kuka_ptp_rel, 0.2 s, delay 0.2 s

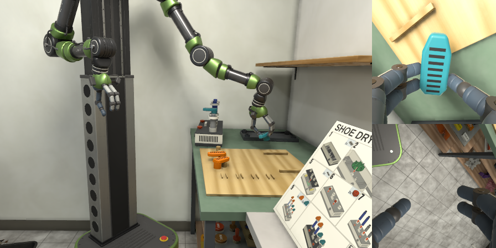R joints -1 -46 139 0 -111 1, 200 -219 238, 37 0 -93, 93 0 37, 60, tips 0 -39 145, 12 38 146, -12 38 146. L joints 19 27 46 -12 -91 -13, 574 419 90, 32 13 -94, -95 -1 -32, 29, tips 0 24 145, 12 -23 146, -12 -23 146. Torso joints 838. Base. Camera 1068 -803 396, -62 76 -21, 77 64 1

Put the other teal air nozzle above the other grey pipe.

R: GRIP(60.0)
L: PTP_REL {A1 -0.77, A2 -5.24, A3 10.30, A4 -4.34, A5 -4.25, A6 -8.27}
L: GRIP(14.4)
